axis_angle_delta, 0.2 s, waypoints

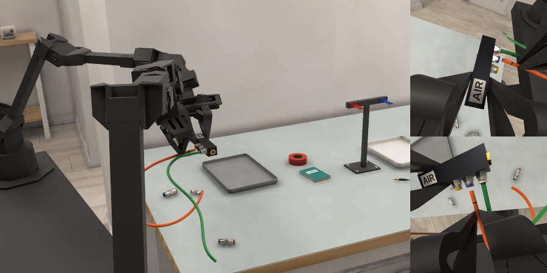R 346 -42 1001, 19 22 -96, -12 -96 -24, 5. L 420 -6 996, -8 -62 -78, -99 13 0, 22. Camera -101 -1000 1423, 44 83 -35, 87 -49 -6

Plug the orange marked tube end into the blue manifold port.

right position: 0.1 0.0 -0.1; gripper: 0.0
left position: 0.0 0.0 0.0; gripper: 1.7
